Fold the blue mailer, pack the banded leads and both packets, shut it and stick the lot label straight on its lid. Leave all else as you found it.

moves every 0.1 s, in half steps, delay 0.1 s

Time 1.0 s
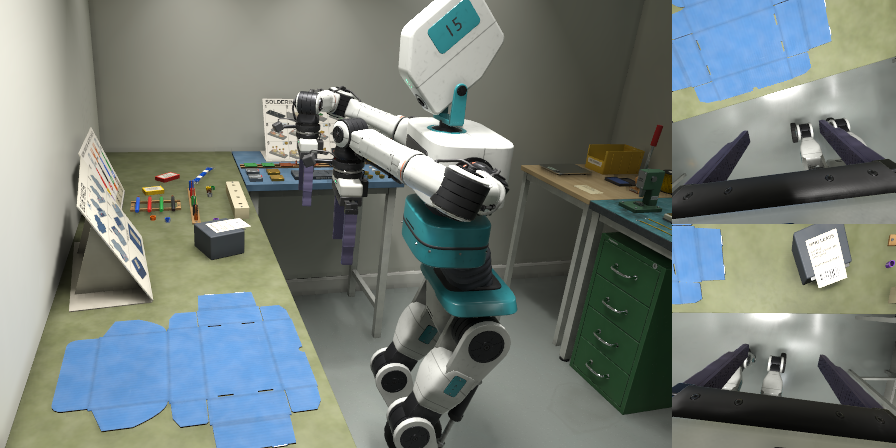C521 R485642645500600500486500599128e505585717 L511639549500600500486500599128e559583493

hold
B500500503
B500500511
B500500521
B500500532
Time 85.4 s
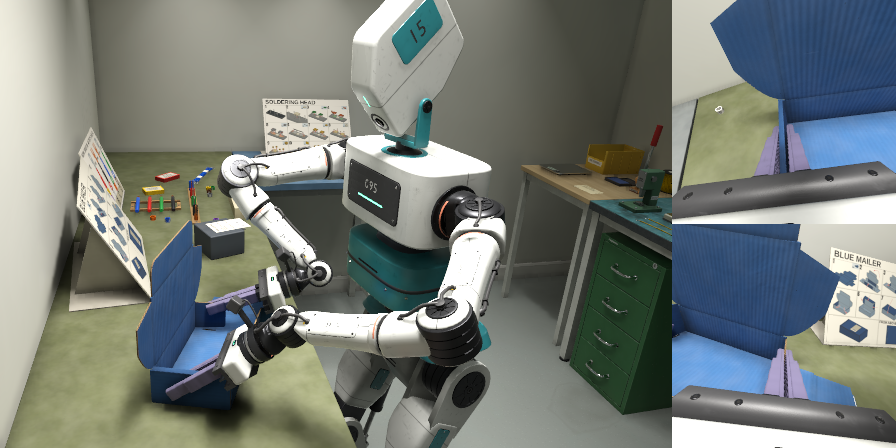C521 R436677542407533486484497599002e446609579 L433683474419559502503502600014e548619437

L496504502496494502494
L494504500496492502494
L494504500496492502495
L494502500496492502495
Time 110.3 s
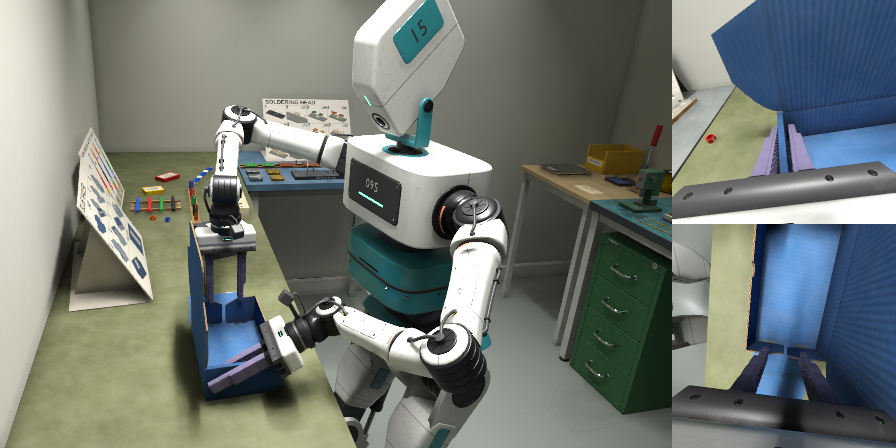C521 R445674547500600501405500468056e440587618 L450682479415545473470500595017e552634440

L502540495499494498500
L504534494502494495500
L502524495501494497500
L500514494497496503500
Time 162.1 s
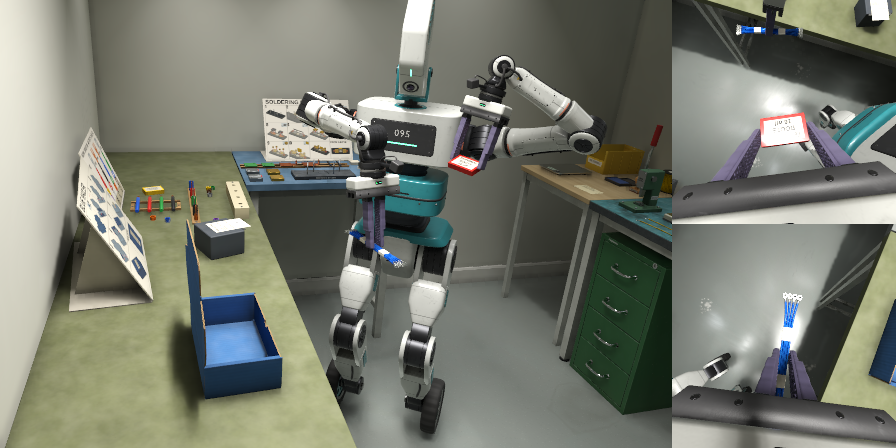C521 R530650579510598482413500450017e487581657 L594608634477596486435495576083e673582635

R499500498500502500500 B561499477
B564499475
B566498474
R498500501 B566498475
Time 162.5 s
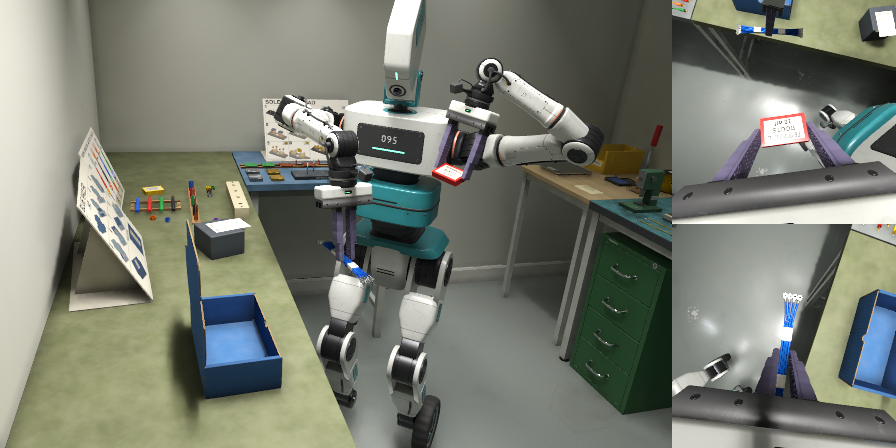C521 R511650557509598481410500457017e472581638 L578608608476596488440495580083e657582603

B564499476
B560499477
B555499478
R501498502 B549499481
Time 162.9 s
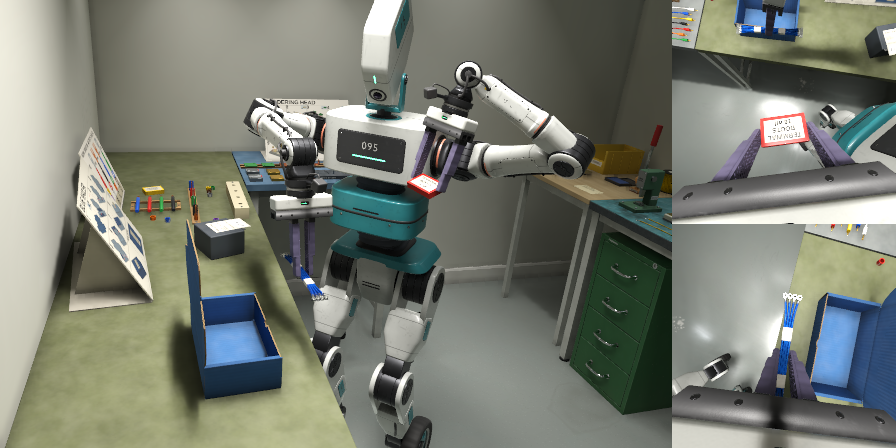C521 R487650535508598481407500464017e455581619 L558608581475596490447495584083e637582570

R503498501 B542499484
B533499488
B524500491
B513500495
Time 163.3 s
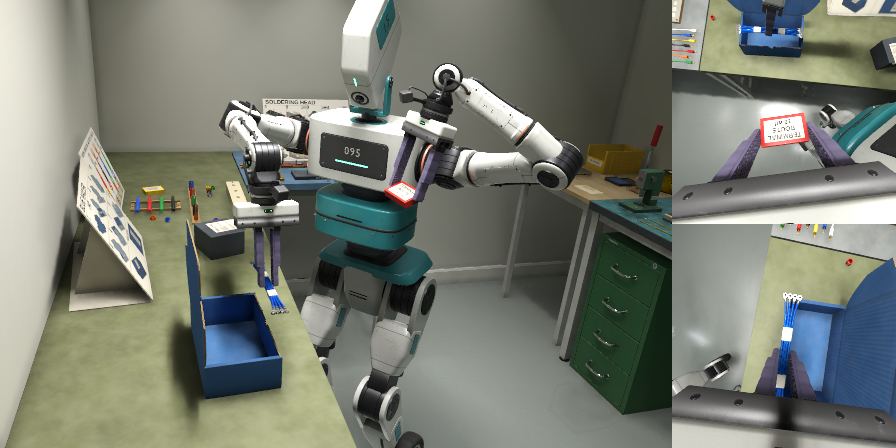C521 R471650522507598480405500469017e443581607 L544608563475596492451495587083e622582549

hold
hold
hold
hold
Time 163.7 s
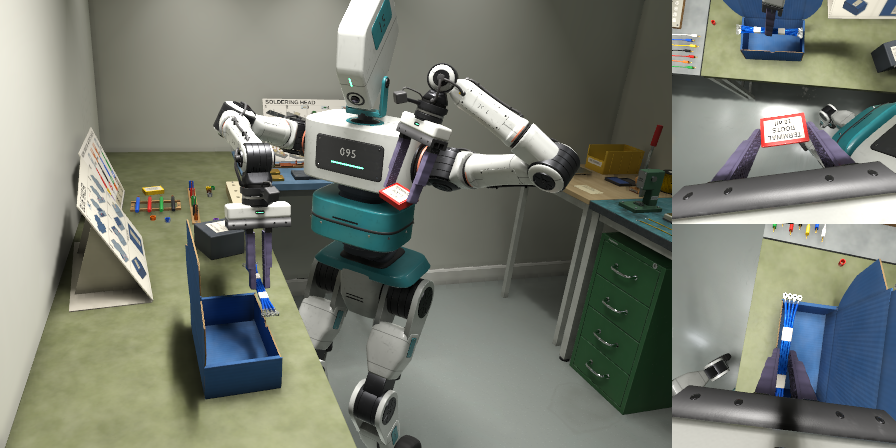C521 R468650520506598480405500470017e441581605 L542608561475596492452495588083e619582546

hold
hold
hold
R495512498
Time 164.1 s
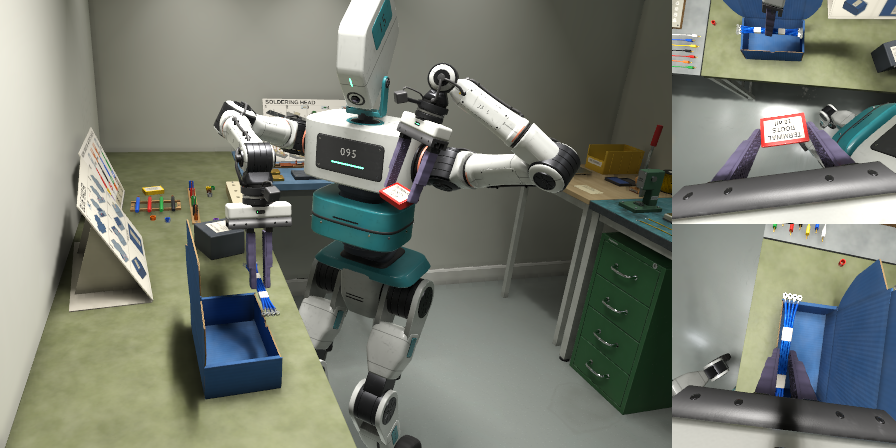C521 R468650520506598480405500470017e441581605 L542608561475596492452495588083e619582546

R488528496
R481546495
R476558495500498500500
R478568494
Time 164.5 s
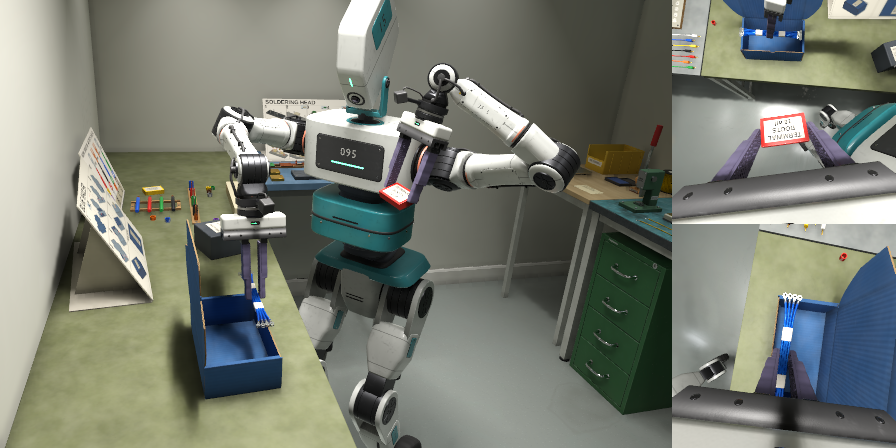C521 R465657519506598480405500469017e440585604 L542608561475596492452495588083e619582546

R485574495e496534495
R493576499
R500574500
R503572501
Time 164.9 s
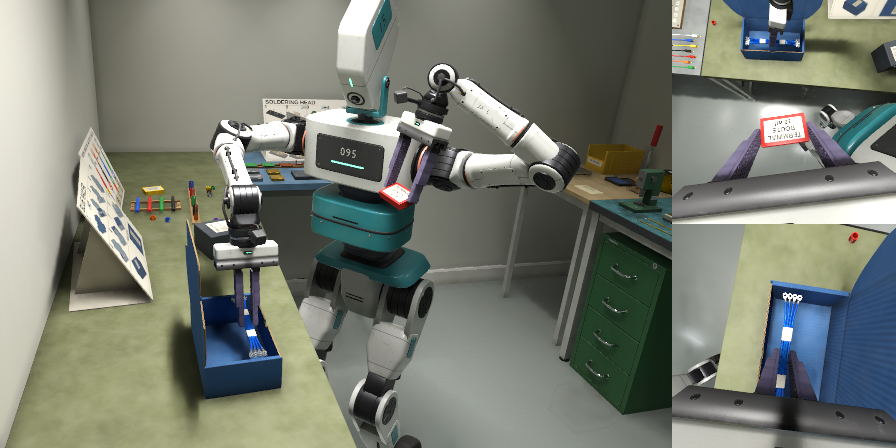C521 R462674518506598481405500469017e439593603 L542608561475596492452495588083e619582546

R503566501
R503552501
R503534501
R500516500
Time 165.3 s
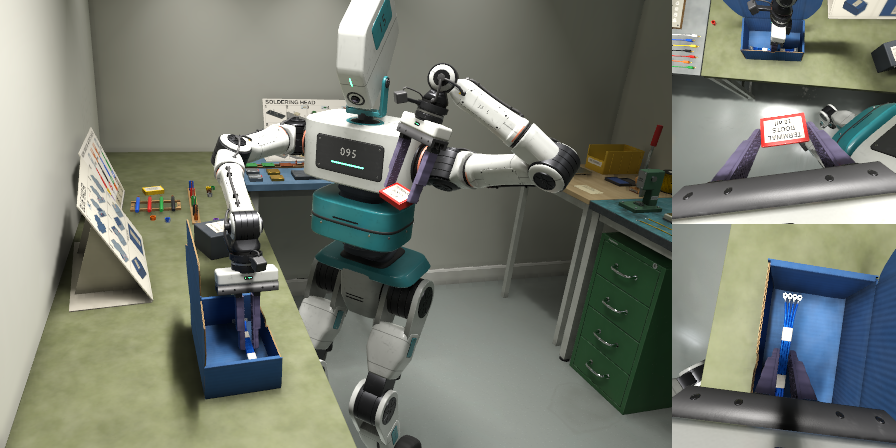C521 R463687518506598480405500469017e439602602 L542608561475596492452495588083e619582546

R500504500
hold
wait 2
R500500500500500500512 L487510490
L469520478497502503500
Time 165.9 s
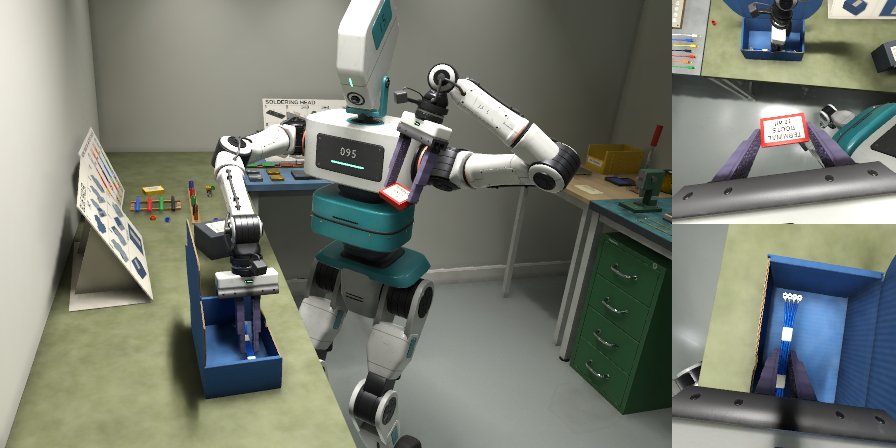C521 R463688518506598480405500469017e440603602 L542608561475596492452495588083e619582546

L447534461496504506500
R500498500 L432546450495504509500
R500482500e499482503 L419554440495504509500
R500462500e499468503 L411558435493504509500
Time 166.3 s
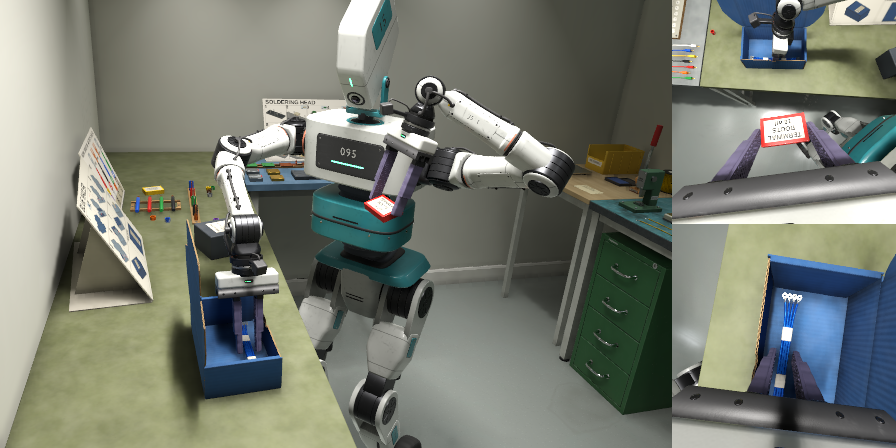C521 R463688518506598480405500469029e440603602 L531615553471595490454495589083e615585542

R497434499 L408560434493506509500
R494410502 L410560433492506512500
R487396512500506500500 L410560433492504512500e457524479
R477400529501514502500 L410560433494504511500e453520480
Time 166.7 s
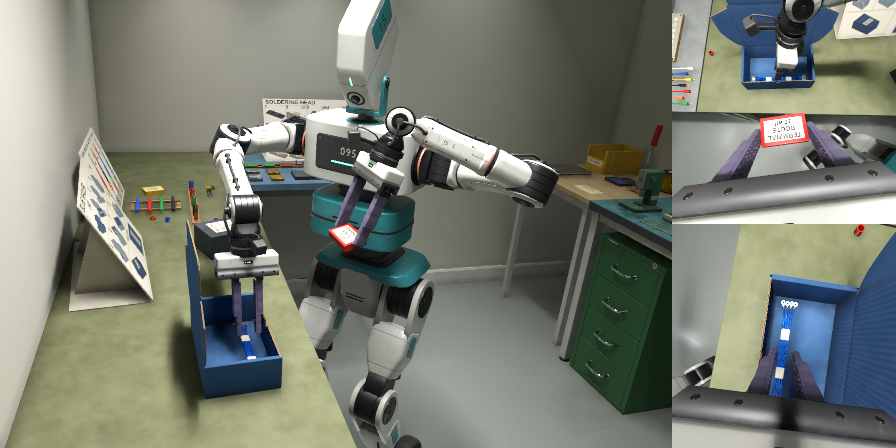C521 R462674518506598480405500469029e438594603 L511629539465593488458496591083e605590536

R460432562500526504500 L408558434493506509500
R447470591498538505500e432434571 L408560434491506510500
R439494605498546505500e437440578 L408560434492504512500
R438502608499548507500e449450575 L410558433492504512500
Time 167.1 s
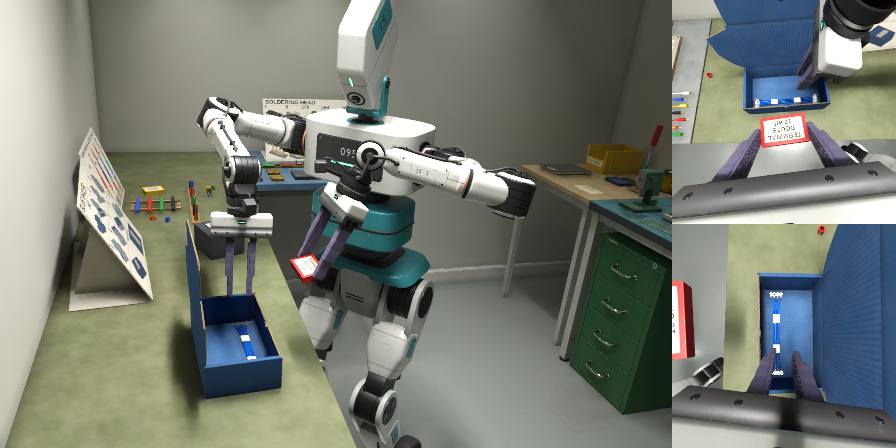C521 R454659531499598478401496488029e427579615 L491642525458590486463497593083e593596531

R438506608499550509500e459456573 L410558433493504509500
R436508608499552509500e466462570 L410558433493504509500
R435508611499554507500e472466570 L416554437494504511500
R437506610499556507500e468486569 L428546445493504509500
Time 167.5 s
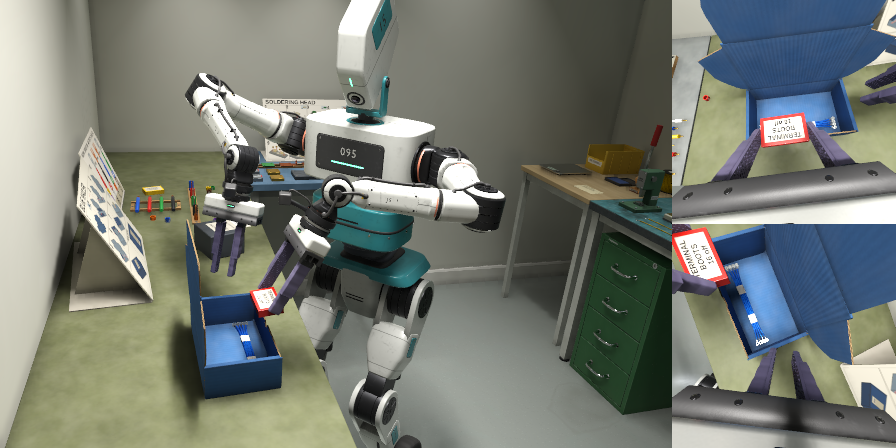C521 R441660555485596478404490526029e418569632 L471656511452586484466498594083e578603529

R437506610499556509500e463506567 L447532461494502507500
R437506610499556509500e457522569 L465520473495500504500
R438504612499556509500e458530571 L483508485497500503500
R438506612499556509500e461536574
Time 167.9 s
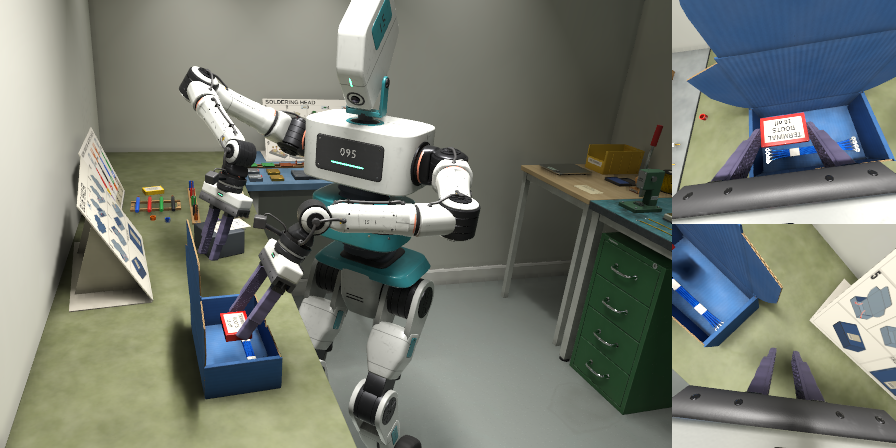C521 R427661579471595485424487563029e409569648 L459664502448583483469500595083e567608530

R438506612499556509500e464546580
R439504614499556509500e471546583 L500500500
R439504614499554509500e478554589
R439506614499554509500e486556592
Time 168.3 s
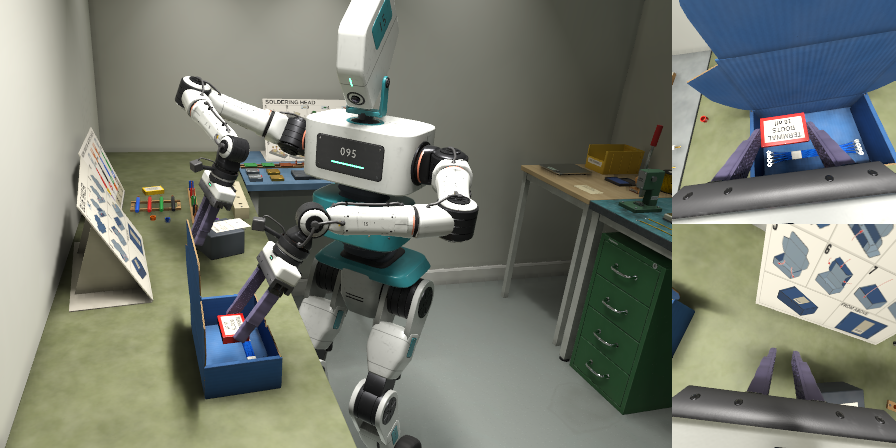C521 R414661604462593498457485589029e402578667 L458664502447583482469500595083e567608530

R439506614499552509500
R441504615499550509500
R441506615501546508500
R443506614501542508500
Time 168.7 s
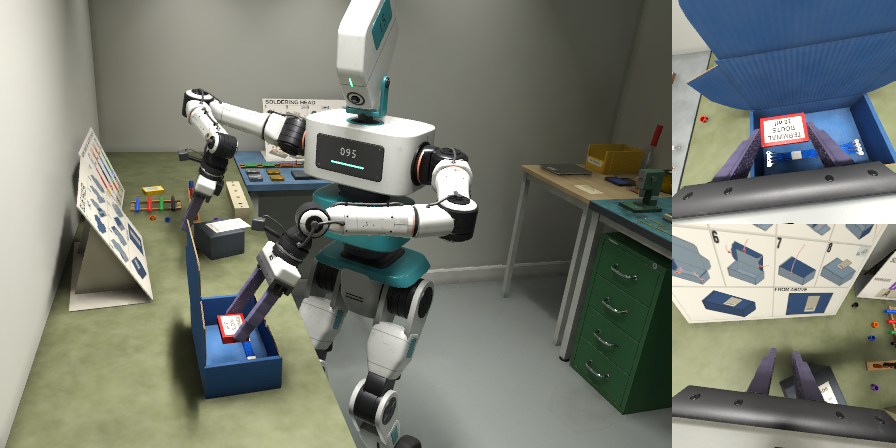C521 R402662629459590511495486599029e401591690 L458664502447583482469500595083e567608530

R445506613501536508500
R446506615500530506500e557578606
R447506617500526506500e570558597
R447506619503524507500e575526593
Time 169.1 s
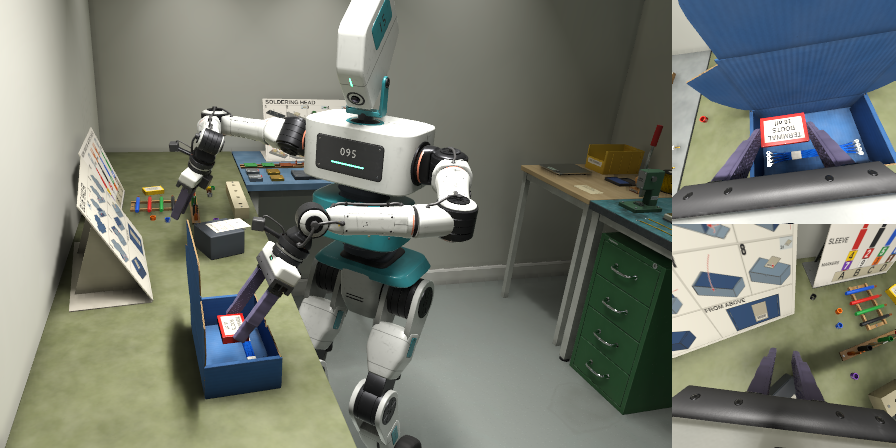C521 R390663654459589521523488597029e410608714 L458664502447583482469500595083e567609530

R448506616502524506500e574498580
R448504616502524506500e575484571
R448502615501522508500e571484557
R449504614501522508500e564494545
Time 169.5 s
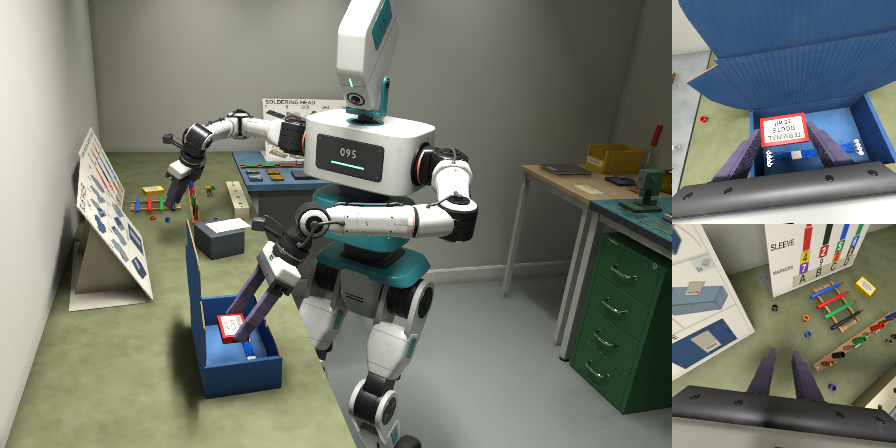C521 R379664680461587529541489591029e427611732 L458664502447583482469500595083e567608530

R449506614500522506500e558506535
R451504613500522506500e550506527
R451506613499522507500e541500520
R451506613499522507500e529502512
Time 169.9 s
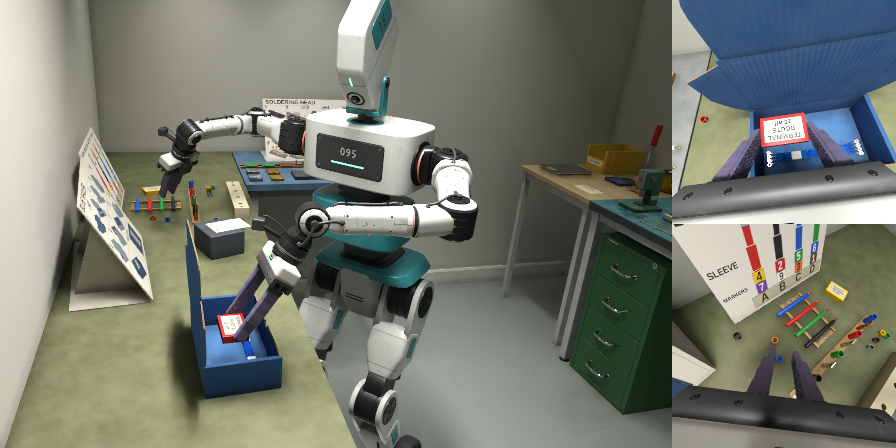C521 R368665705462586535556491583029e441610740 L458664502447583482469500595083e567608530

R451504613500522506500e521504509
R452506610500522506500e510504504
R452506610500522506500e500504500
R451504611499522507500e490502496
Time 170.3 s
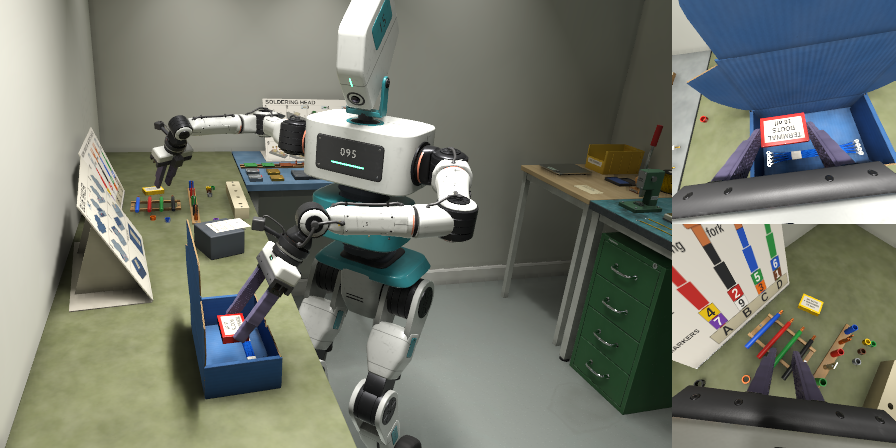C521 R358667730465584541570495572029e445611743 L458664502447583482469500595083e567609530

R450506609499522507500e484506492
R451508607500522506500
R456520594500518504500
R464530575500514504500
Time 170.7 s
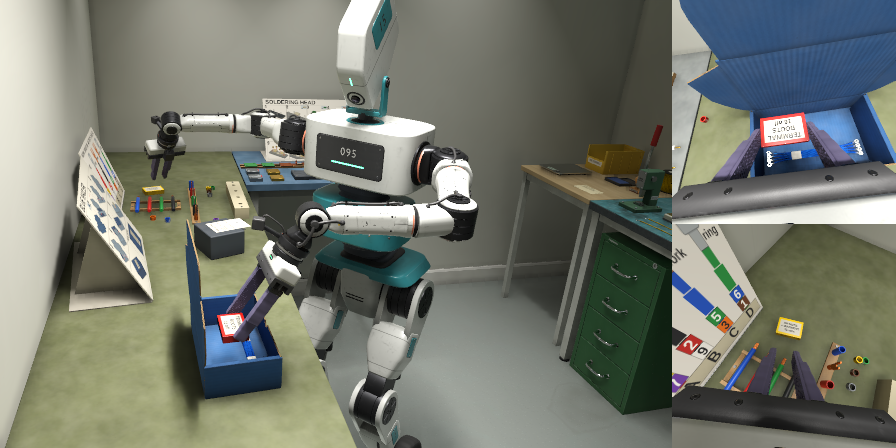C521 R348668755469583546581498558029e442612741 L458664502447583482469500595083e567608530

R479536543502508504500
R492534512
R497520497501500502500
hold
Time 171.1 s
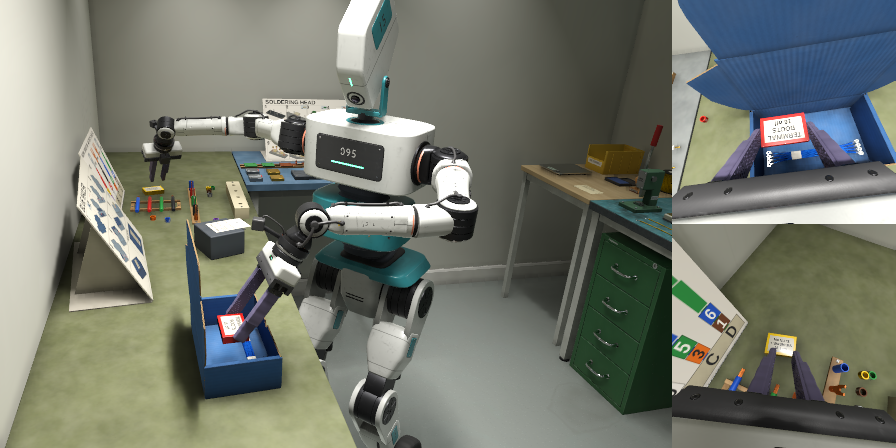C521 R343675766471583548585500553029e438613739 L458664502447583482469500595083e567608530

hold
hold
R500500500500500500540 L496510500
R500500500500500500540 L490522497
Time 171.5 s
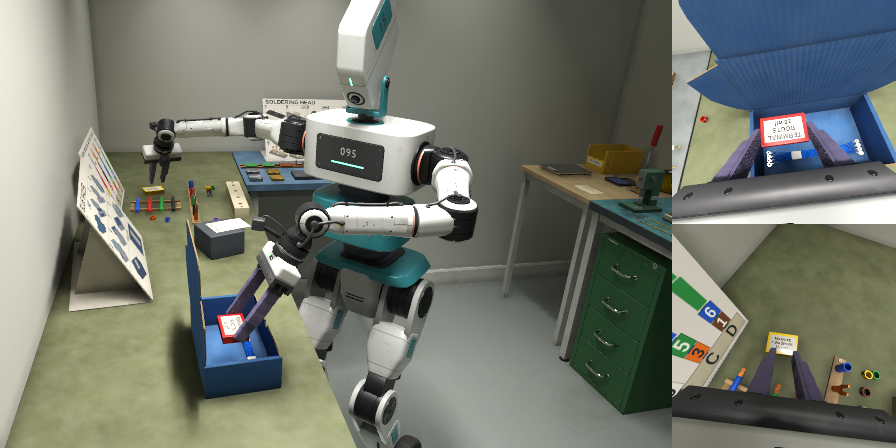C521 R343676766470583548585500553029e438613739 L458664502447583482469500595083e567608530

R500500500500500500540 L484536493
R500500500500500500540 L479548491
R500500500500500500540 L475556491
R498502501500500500540 L477558492
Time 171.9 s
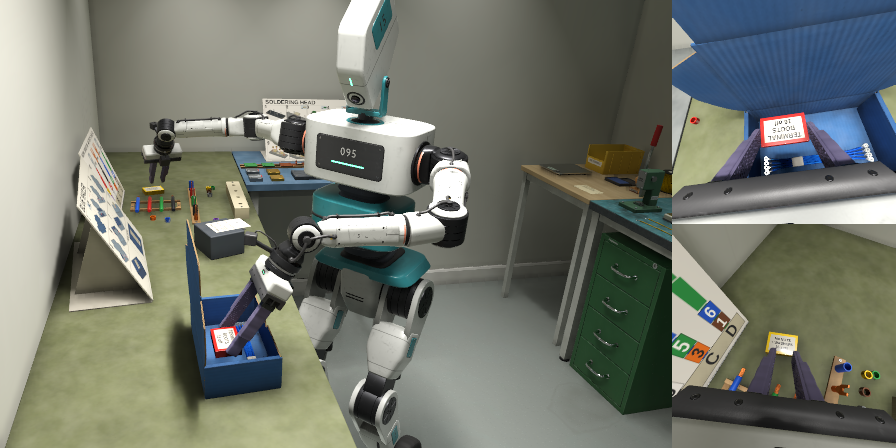C521 R343676766470583548585500553029e438613739 L454673500447583483469500595083e563612531

R494510502500500500540 L482556492
R490518506500500500540 L487552495
R486528512500500500540 L490540497
R485536517500500500526 L495526498
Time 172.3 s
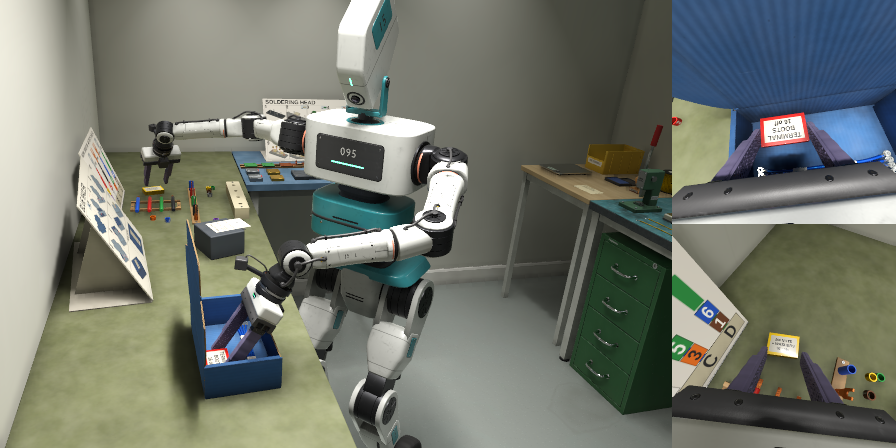C521 R341679767471583548585500552071e436614738 L450685499447583482469500595083e557619533

R486538519 L498514501
R486534519
R488526513
R493518509
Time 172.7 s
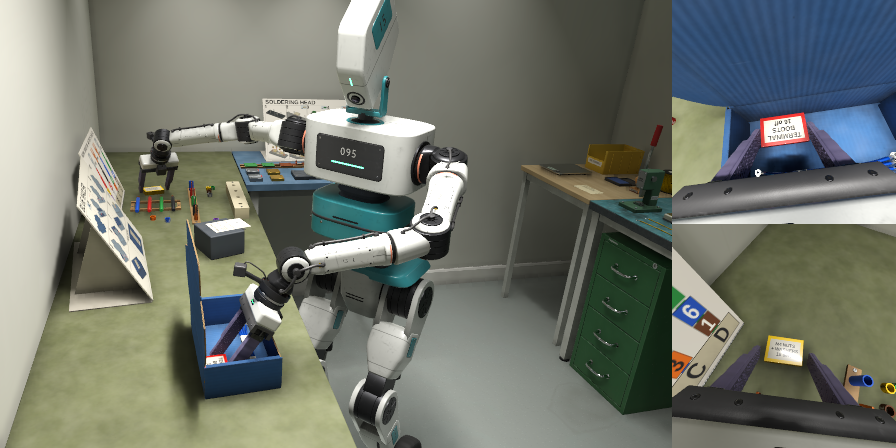C521 R338687771471583548585500552086e432615735 L450688499447583482469500595083e556621534

R498508505
hold
hold
hold
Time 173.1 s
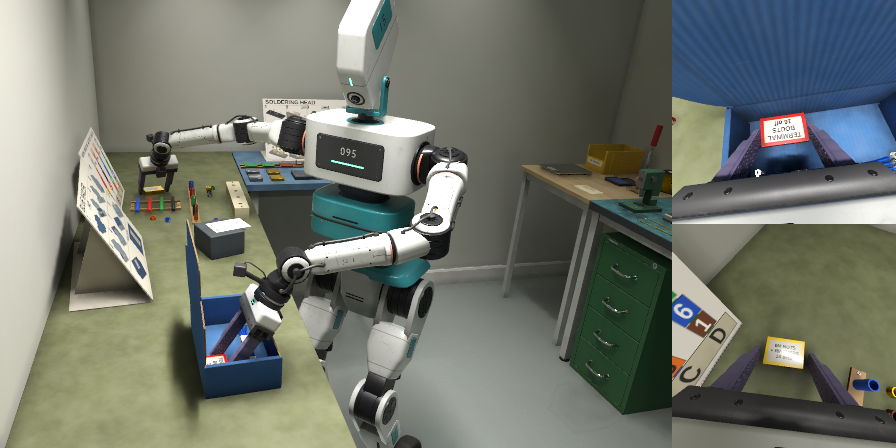C521 R338688772470583548585500552086e431616734 L450688499447583482469500595083e556621534

R500500500500500500494 L500500500500500500512
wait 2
R500500500500500500494
R500500500500500500494
R500500500500500500494
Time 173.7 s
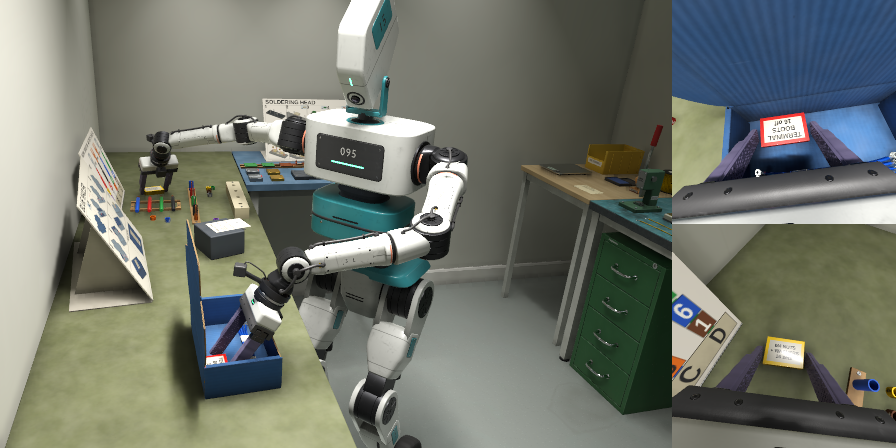C521 R338688772470583548585500553078e431616734 L450688499447583482469500595095e556621534

R500500500500500500494
R500500500500500500494
hold
R500500500500500500494
hold
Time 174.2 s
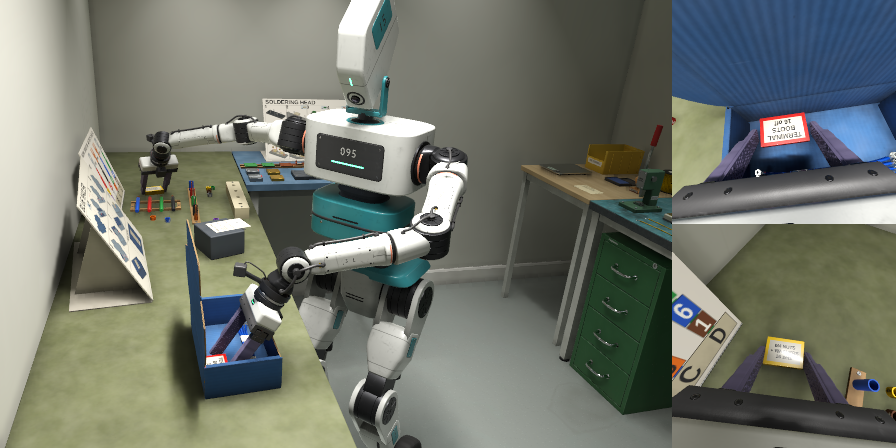C521 R338688772470583548585500553069e431616734 L450688499447583482469500595095e556621534

hold
hold
R500500500500500500504
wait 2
R500482500 L502482499
R500460500 L504460500e510474492
R503432497 L512434504e521458487
R506412489499498498500 L523414508
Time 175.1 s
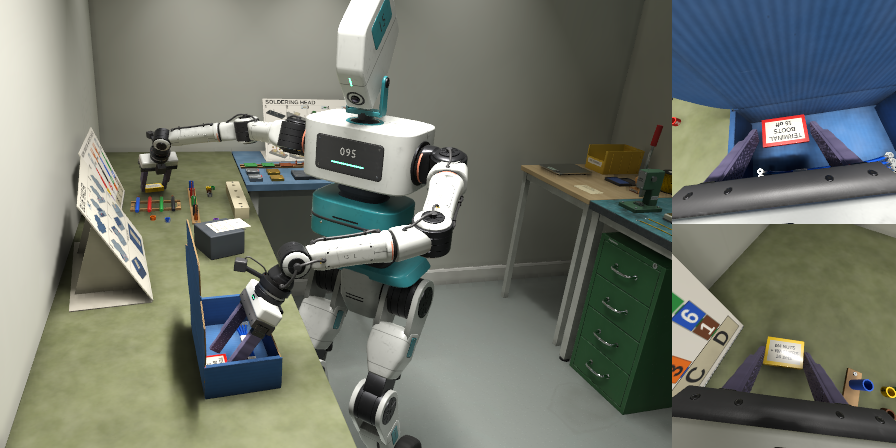C521 R338684772470583548585500553068e432615735 L450683499447583482469500595095e557618533

R518416460500490496500 L538402514502500499500
R533434428502484495500e540490524 L554404521503500497500
R545460404503480492500e537498522 L578428531504498494500
R550486391501478491500 L597456542507494491500
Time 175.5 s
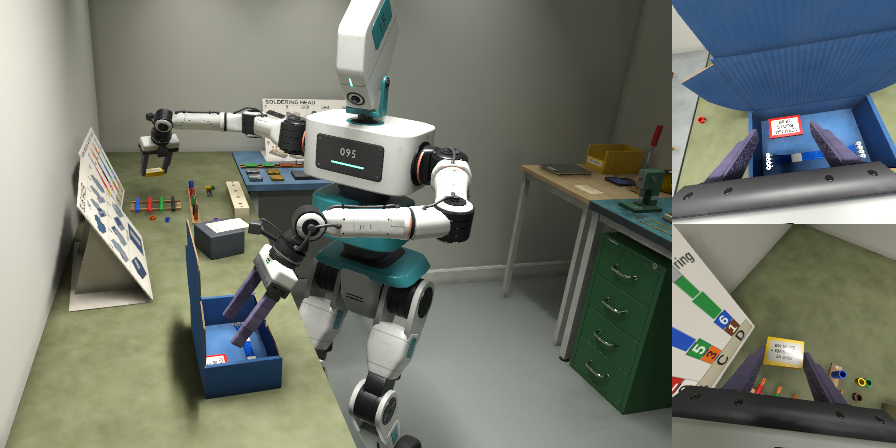C521 R342667763469583546581498558068e438611739 L458663502447583482468500595095e567608530

R551496388501476491500 L610478548508494488500
R553498387500474489500 L613490549508494488500e587482507
R554500385502474488500e508498503 L614494551510494487500e585482513
R554500385502474488500e497502499 L614496551509492485500e585486517
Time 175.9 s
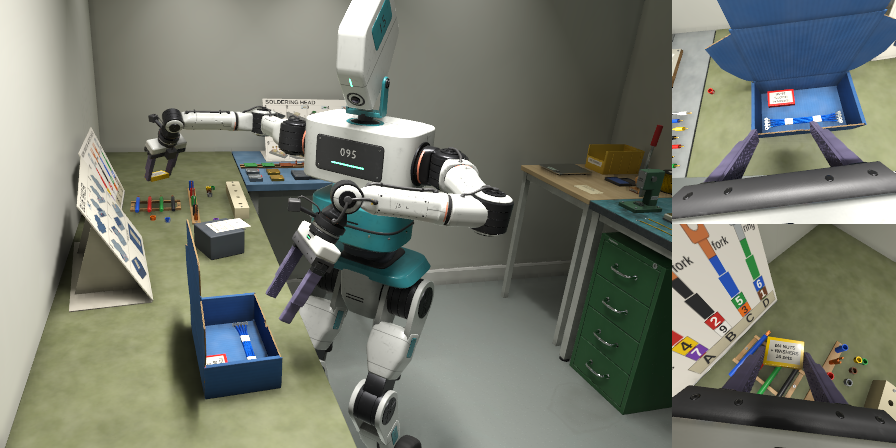C521 R353664739466584541569492572068e444610742 L482656511454587483464499593095e587603530

R552500385500476489500e490500496 L616498550509492485500e581490523
R552500385500476489500e481498491 L616496550510494487500e582492531
R554500385500474489500e473496487 L615494552510494487500
R554498385500474489500e461494479 L614494551510492487500
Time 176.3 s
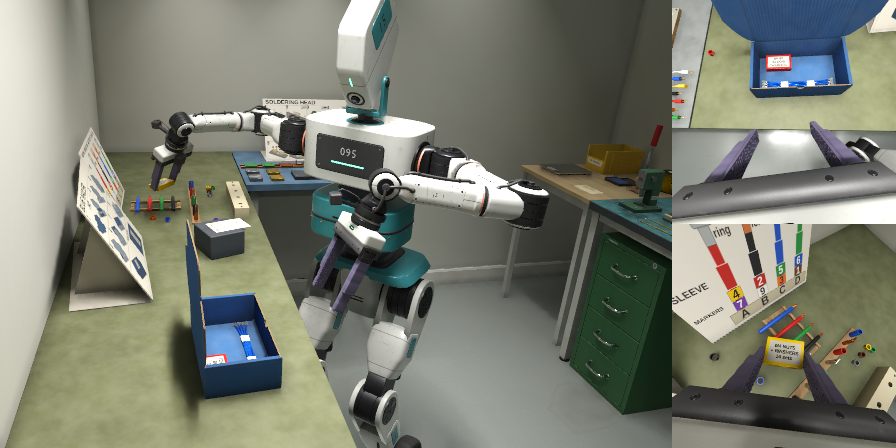C521 R364663714465586536553487584068e442609741 L507655522463592486458497591095e606601535

R554498385502474488500e453498476 L603496546510494487500
R552498385502474488500e443492467 L590498539508496488500
R552498385500474489500e438476459 L566498529505496491500
R555498387500474489500 L543498519504498494500
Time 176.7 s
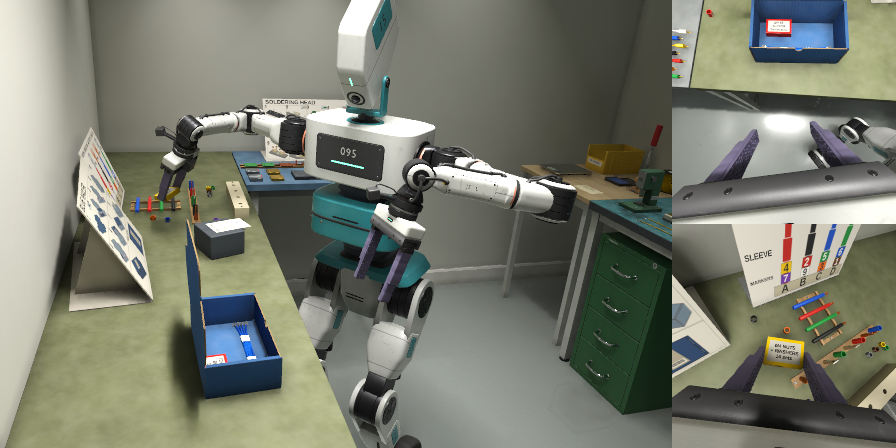C521 R375662689464588530534482592068e432608736 L530653532472595490453496588095e623600544

R555498387502474488500 L519500509
R553498387502476488500 L505502502
R553496387501476491500
R554496389501474491500
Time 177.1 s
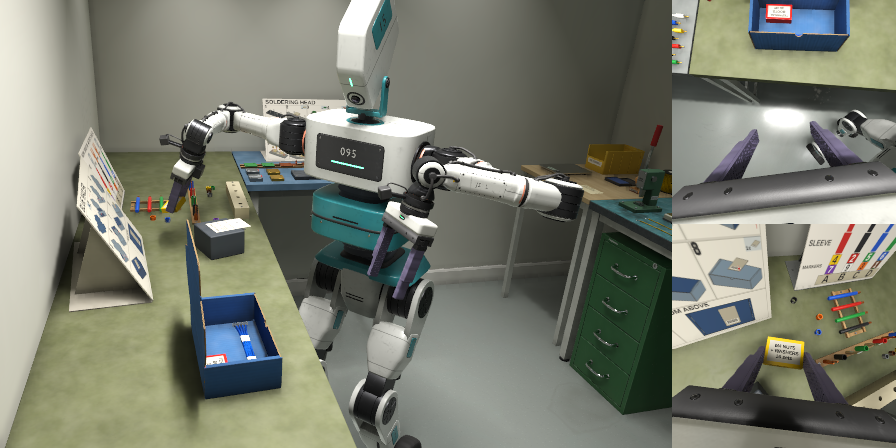C521 R387661664466591525514479597068e416604722 L535653535474596491453496588095e626600547

R557496390499474492500
R559496391496474495500
R564494394493472499500e463488400
R568494396490468502500e473482398
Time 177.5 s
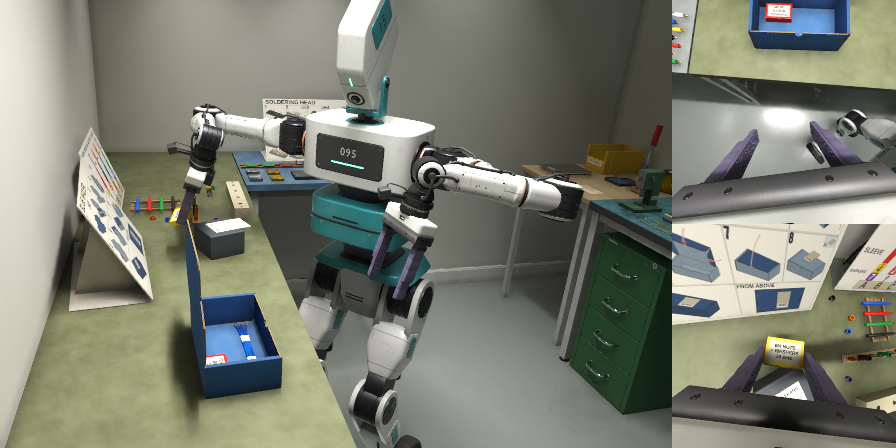C521 R399660639466592518494479598068e402603700 L535653535474596491453496588095e626600547

R570492398488466503500e480484400
R572492397488466503500e487490395
R572492397486466503500e497486393
R575494398486466503500
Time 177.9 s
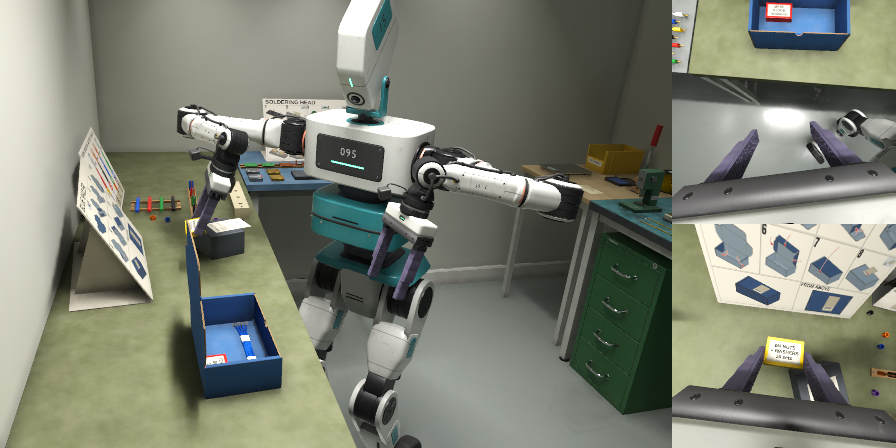C521 R415659616461592502470486594068e397600676 L535653535475596491453496588095e626600547

R575492398486466503500
R575492398486466503500
R575492398486466503500
R575492398486466503500e534490410
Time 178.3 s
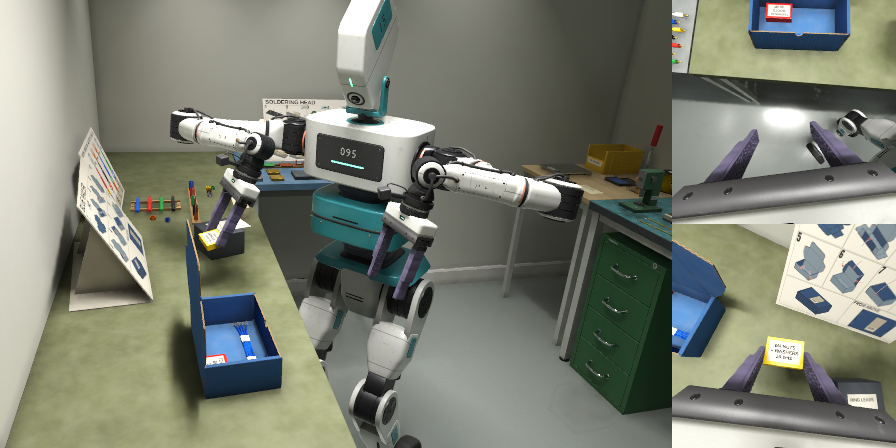C521 R431657593460590483447493585068e400598652 L535653535475596491453496588095e626600547

R577492397486464503500
R576490400486466503500
R569492409488470503500
R560492419489474505500
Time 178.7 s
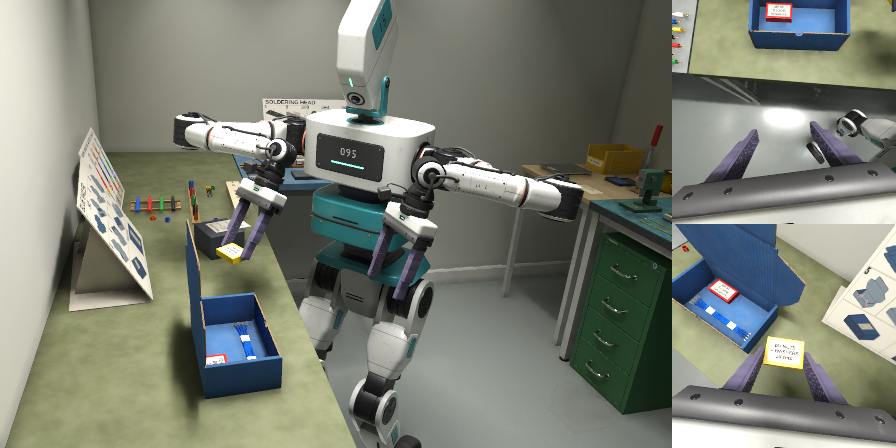C521 R448655571464586464427498569068e408597632 L535653535475596491453496588095e626600547

R543494441493480503500
R526496463494486502500e513492484
R510498483e506494493
hold
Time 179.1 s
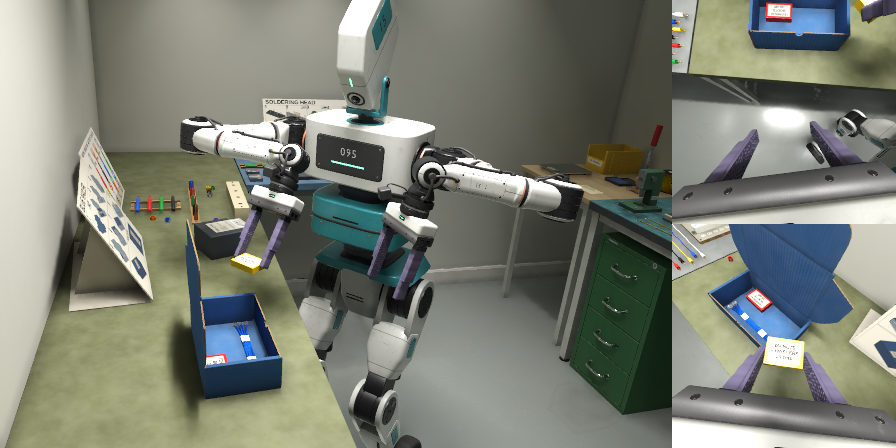C521 R458654557468583454418499557068e414596623 L535653535474596491453496588095e626601547

R500500500499500498500 L500500500
hold
hold
B499500505
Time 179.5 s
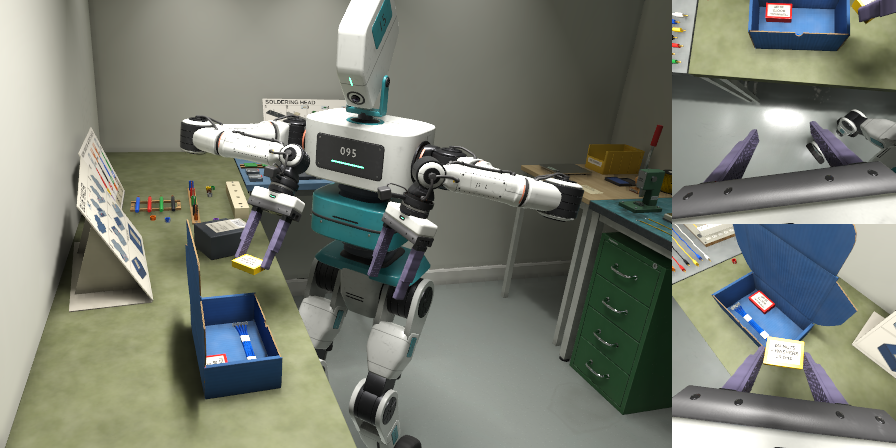C521 R459654556469583453417500556068e414596623 L535653535474596491453495588095e626600547

B498500515
B497500526
R502500499 L502500499 B495500536
R502500499 L502500499500498500500 B494500545
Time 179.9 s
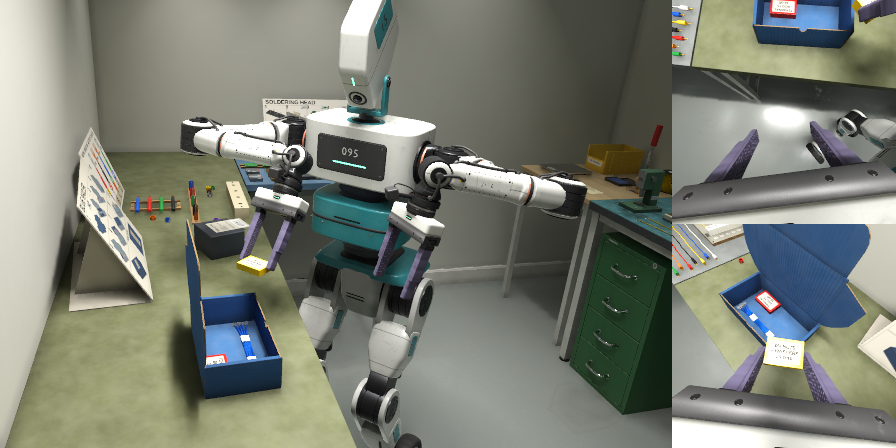C521 R463654554471583452415500552068e415596619 L541653536475596490449495586095e631600552

L503500501 B494500554
B493499561
R502500499 B492499567
B491499572
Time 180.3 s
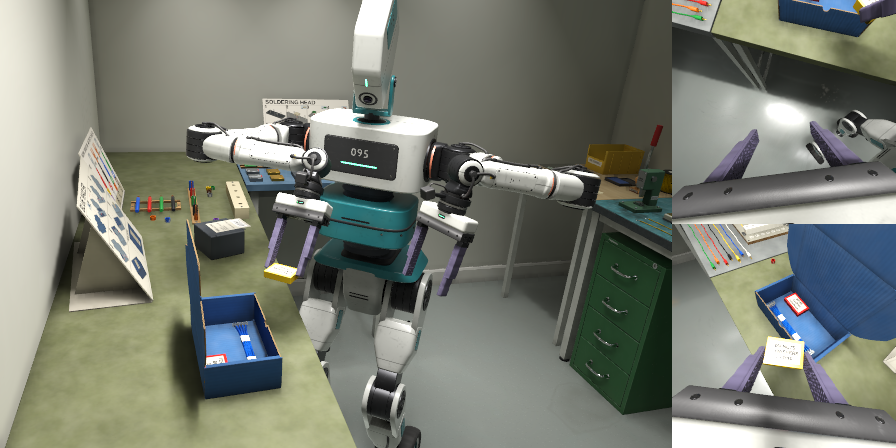C521 R481654546479583448408500538068e423596603 L561653541477596486435495576095e647600572

B491500575
B491500577
B491499577
B491499576
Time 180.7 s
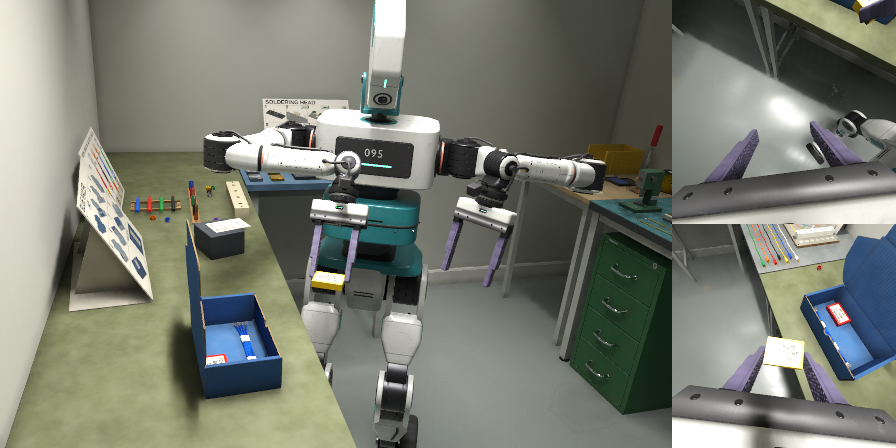C521 R508654541491583445401500516068e439596583 L587653554481596481419495559095e664600604

B491499574
B491500570
B492500565
B493500558
